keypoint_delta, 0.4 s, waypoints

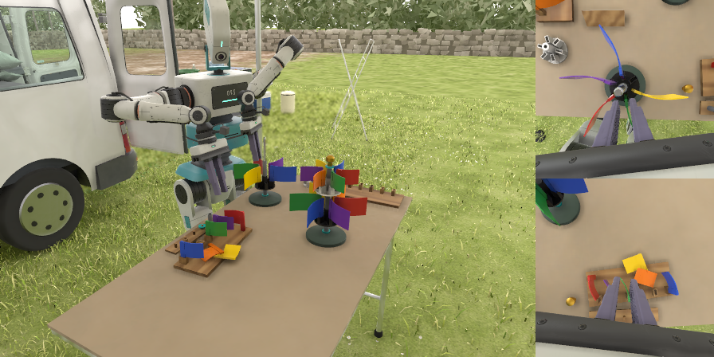R -164 529 1192, 23 96 -19, -64 0 -77, 20. L -51 548 1586, 16 98 -6, -35 0 -94, 20. Base. Camera 1527, 0 38 93, 100 1 0

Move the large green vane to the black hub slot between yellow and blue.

R500500500 L495539502507498498507498498 B500500500
